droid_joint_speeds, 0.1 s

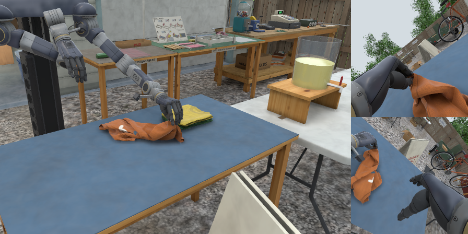R joints -55 70 48 98 -54 -98 -21, 528 -78 287, 0 0 -100, 100 0 0, 96, tips 15 -12 123, 21 106 124, 4 106 125, -13 107 122, -28 104 102. L joints 23 54 -57 39 62 -2 -18, 798 205 93, 63 -11 -77, -75 13 -64, 0, tips 15 -40 125, 22 -52 126, 4 -49 126, -12 -47 122, -28 -49 110. Torso joints 567. Base. Camera 1650 -597 639, -66 63 -41, 68 73 3

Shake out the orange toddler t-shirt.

[0.00, 0.00, 0.00, 0.00, 0.00, 0.00, 0.00, 0.00, 0.000, 0.000, 0.000, 0.000, 0.000, 0.000, 0.000, 0.000, 0.000, 0.000, 0.000, 0.000, 0.000, 0.000, 0.000, -0.06, 0.00, 0.18, -0.03, -0.13, -0.15, 0.00, 1.00, 0.000, 0.000, 0.000, 0.000, 0.000, 0.000, 0.000, 0.000, 0.000, 0.000, 0.000, 0.000, 0.000, 0.000, 0.000, 0.000, 0.000, 0.000, 0.00]
